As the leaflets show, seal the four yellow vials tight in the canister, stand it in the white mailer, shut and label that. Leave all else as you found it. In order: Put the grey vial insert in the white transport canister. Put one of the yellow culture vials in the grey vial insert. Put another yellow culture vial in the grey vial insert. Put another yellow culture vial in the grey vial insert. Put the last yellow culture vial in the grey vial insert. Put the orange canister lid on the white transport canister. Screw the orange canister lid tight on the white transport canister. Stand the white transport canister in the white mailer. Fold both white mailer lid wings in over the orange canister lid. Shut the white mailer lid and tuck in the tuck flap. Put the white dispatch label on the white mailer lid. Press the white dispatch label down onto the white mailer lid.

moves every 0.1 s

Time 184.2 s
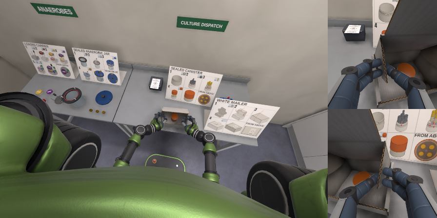C564 R543712334486544589599500515001t500489645i512508646m488505644e550654210 L496711340533545583593500464000t500510645i512491646m488494645e437652225

R500516495503492500500 L499515495503508499500
R500513497503493500500 L500512496502506499500
R500510498 L500509498502505499500
R499506499501496500500
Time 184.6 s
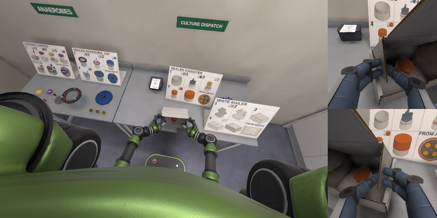C564 R543716332480541589598500522001t500489645i512509646m488505644e549655213 L495715338538541583591500458000t500510645i512491646m488494645e440652225

R499504500 L501504500
L502502500500502500500
hold
hold
